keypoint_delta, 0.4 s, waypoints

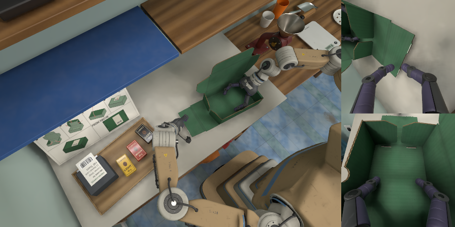R 297 1007 480, -55 78 -29, -47 0 88, 80, tips 0 -49 146, 0 48 146. L 62 993 358, 37 79 49, -47 62 -63, 15, tips 0 16 146, 0 -16 146. Base. Camera 1874, 0 93 38, 100 0 0

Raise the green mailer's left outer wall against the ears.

R500510499500502504505503496t500502501i500500501 L512505507498503497502498503t500501500i500500500 B500500500
